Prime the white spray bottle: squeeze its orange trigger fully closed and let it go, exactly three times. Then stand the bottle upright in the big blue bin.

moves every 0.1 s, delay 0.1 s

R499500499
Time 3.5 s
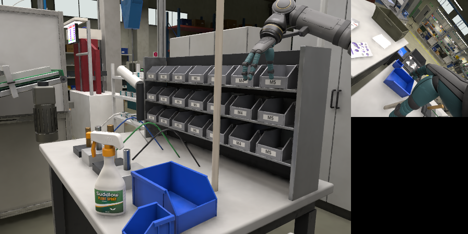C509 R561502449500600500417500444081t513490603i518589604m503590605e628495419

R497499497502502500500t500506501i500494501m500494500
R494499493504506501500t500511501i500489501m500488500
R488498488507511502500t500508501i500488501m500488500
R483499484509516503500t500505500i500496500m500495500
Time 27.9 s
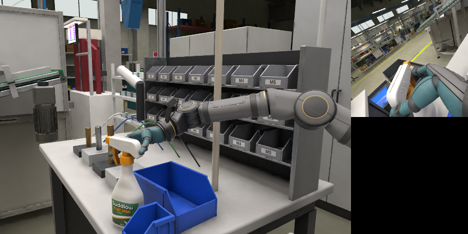C509 R472547412468533411410520540072t514496604i517580606m503580606e585522418

hold
Rt498526501i500479501m501493500
hold
hold
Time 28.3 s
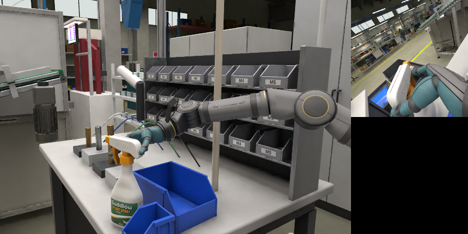C509 R472547412468533411410520540072t513496604i518580606m503580606e585522418

Rt499525501i499481501
Rt500511501i499492501m500497500
Rt500499500i499500500m500501500
Rt500499500i500501500
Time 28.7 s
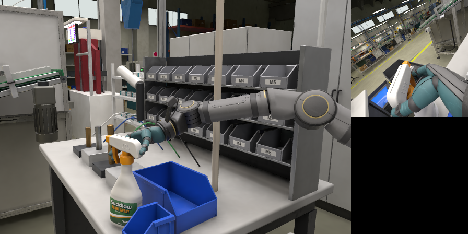C509 R472547412468533411410519540072t512495604i518580606m504581606e585522418

Rt501500500i500500501m500499500
Rt501501501i500499501m499498501
Rt500500501i499500500m499498500
Rt500495498i499508496m499506498
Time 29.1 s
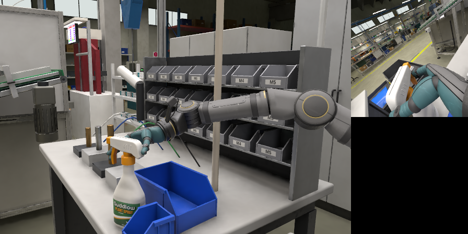C509 R472547412468533412410519540081t513489603i519586605m504587605e585522419

Rt500493496i499513492m500510496
Rt500494496i499513492m500510495
Rt500496497i500505498m500504498
Rt500498498i500499502
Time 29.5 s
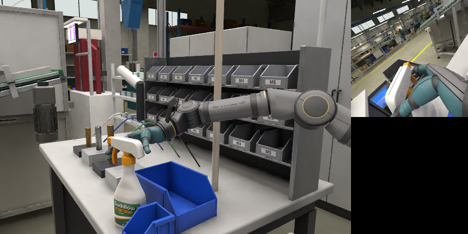C509 R472547412468533411410519540081t513481599i518596599m503596602e585522419

Rt500500499
Rt500503501
hold
hold
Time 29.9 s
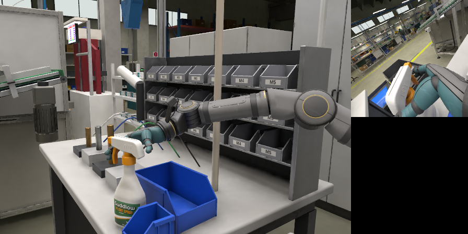C509 R472547412468533411410519540081t513481598i518596601m503596602e585522418

hold
R503498503501505500500
R505495506501510500500
R508493507502516501500
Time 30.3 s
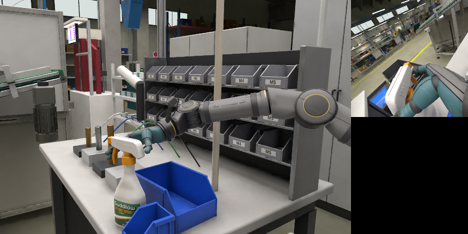C509 R472547413466534412411519542081t513483599i518595601m503596602e585521418

R509493505503520501500
R509494502504523500500
R508495499504524500500
R507495498504525500500
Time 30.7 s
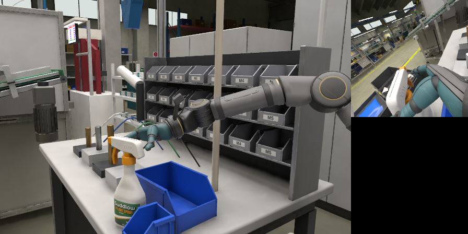C509 R474545415450535420420517557081t513483599i518595601m503596602e593511417

R506496497504525500500
R505496496504525500500
R505497495504525500500
R504497495503525500500
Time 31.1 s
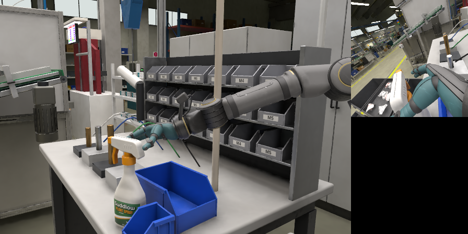C509 R475543414429538440441514579081t513483599i518595601m503596602e599503413

R504497495503525500500
R503497494503525500500
R502497494504525500500
R502498494504526500500
